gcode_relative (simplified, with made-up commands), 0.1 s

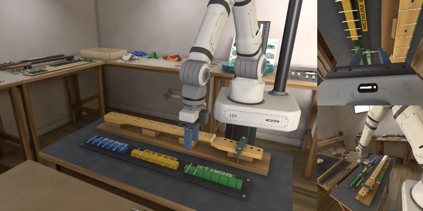R 507 -150 84, -3 1 -100, -99 14 3, 50. Base. Camera 1168 -18 456, -88 -32 -35, -35 94 0

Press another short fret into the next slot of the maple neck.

G91 G1 X-17.0 Y-15.8 Z2.1 A0.0 B0.3 C0.0 S39.9
